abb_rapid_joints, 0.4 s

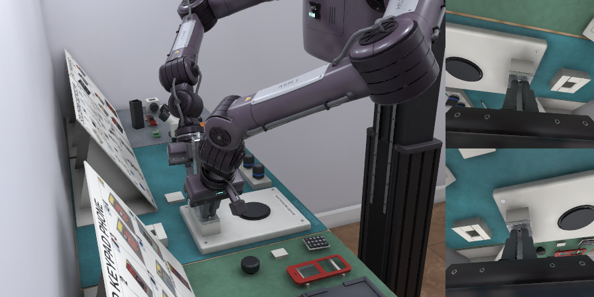R joints 68 32 -100 94 -42 -6 59, 451 11 72, 6 49 -87, -99 11 -1, 8. L joints 70 47 -103 97 -41 3 49, 451 93 72, 3 -50 -86, 100 8 -1, 8. Torso joints 821. Base. Camera 686 957 595, -28 -88 -39, -95 32 -4
T_ROB_R: MoveAbsJ [68.5,32.5,-100.4,93.9,-41.6,-6.2,59.4], vmax, fine, tool0;
T_ROB_R: g_MoveTo 7.7;
T_ROB_L: MoveAbsJ [70.2,47.3,-102.6,97.1,-41.0,3.2,49.5], vmax, fine, tool0;
T_ROB_L: g_MoveTo 8.0;
Set_torso [821.1];
Set_base [0.0,0.0,0.0];

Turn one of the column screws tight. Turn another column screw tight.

T_ROB_R: MoveAbsJ [57.4,31.3,-92.9,103.3,-41.3,-44.5,104.0], vmax, fine, tool0;
T_ROB_R: g_MoveTo 0.0;
T_ROB_L: MoveAbsJ [82.2,26.4,-116.7,75.0,-56.1,30.3,5.8], vmax, fine, tool0;
T_ROB_L: g_MoveTo 0.0;
Set_base [0.0,0.1,0.0];
